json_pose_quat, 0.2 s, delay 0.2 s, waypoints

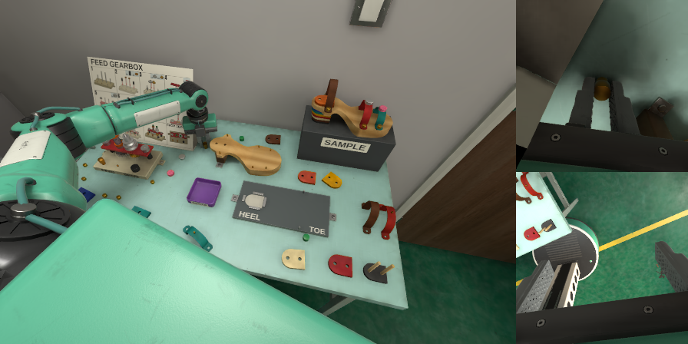R 495 -413 522, 0 0 -100, 0 -100 0, 110. L 592 502 23, 0 0 -100, 59 -81 0, 17. Base. Head 27 52. Camera 121 34 660, 55 28 -79, 46 -89 0
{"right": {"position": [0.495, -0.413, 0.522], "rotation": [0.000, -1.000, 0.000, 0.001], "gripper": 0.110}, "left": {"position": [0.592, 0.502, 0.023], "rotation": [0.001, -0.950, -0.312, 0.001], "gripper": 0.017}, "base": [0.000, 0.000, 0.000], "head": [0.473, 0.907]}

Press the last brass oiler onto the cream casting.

{"left": {"position": [0.576, 0.518, 0.083], "rotation": [0.001, -0.950, -0.312, -0.001], "gripper": 0.000}, "head": [0.457, 0.908]}
